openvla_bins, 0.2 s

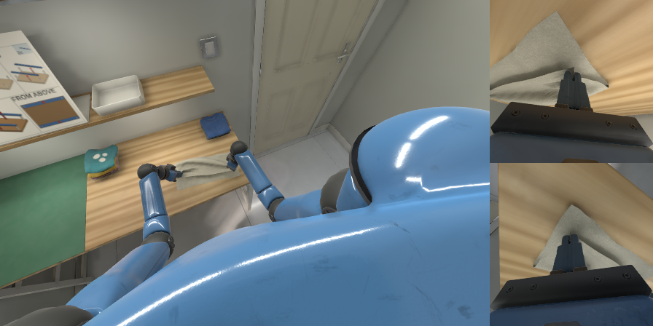R -66 28 927, -18 40 90, -48 76 -44, 2. L -364 61 907, 21 10 97, -88 -42 23, 3. Base. Camera 856, 0 -49 -87

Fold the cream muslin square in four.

129 131 129 128 128 128 0 128 130 129 128 128 128 14 128 128 128
